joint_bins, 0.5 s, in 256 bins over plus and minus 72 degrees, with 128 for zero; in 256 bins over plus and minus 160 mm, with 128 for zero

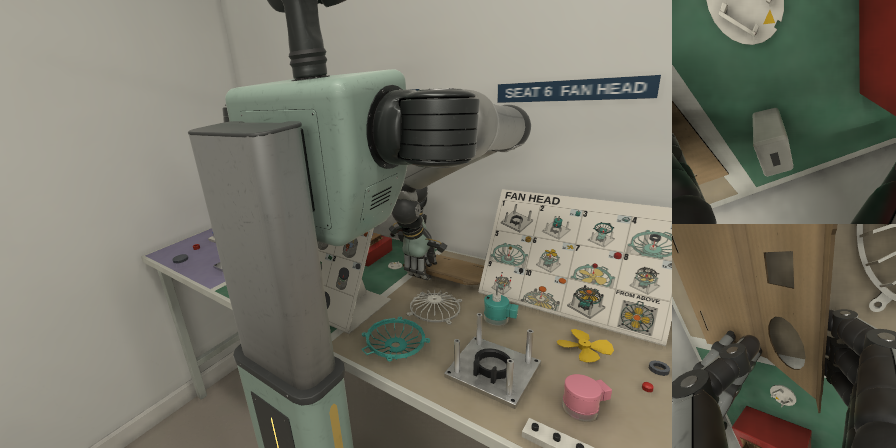R joints 82 0 -119 97 -65 -35 8, 465 35 54, 39 0 -92, -92 0 -39, 42, tips 0 -31 145, 23 29 147, 0 29 147, -23 29 147. L joints 82 13 -122 66 -63 -2 37, 587 173 18, 5 19 -98, 34 92 19, 126, tips 0 102 125, 23 -102 129, 0 -103 129, -23 -102 129. Torso joints 830. Base. Camera -481 -543 655, 66 65 -37, 66 -74 -12

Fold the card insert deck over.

135 132 135 128 125 138 123 0 128 152 118 128 116 124 128 116 124 128 116 124 128 128 128 128 128 128 128 255 128 128 128 128 128 129 128 125 123 128 128 128 128 128 128 128
